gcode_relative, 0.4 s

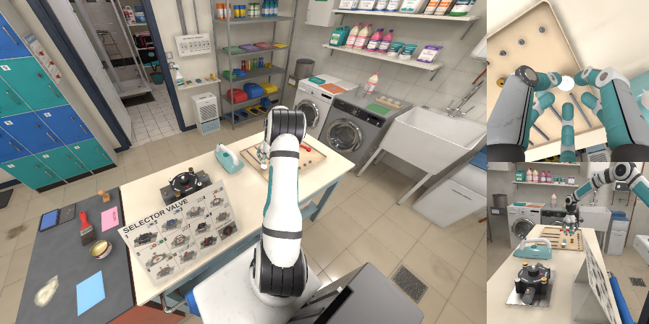R 552 -389 143, 0 1 -100, 99 16 0, 38, tips 0 -27 146, 26 -8 147, 16 22 146, -16 22 147, -26 -9 146. Base. Head -33 44. Camera 11 139 856, 59 -39 -70, -55 -83 0

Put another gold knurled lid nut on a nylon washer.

G91 G1 X-12.0 Y-54.3 Z-12.5 A-0.1 B0.0 C16.5 S38.0
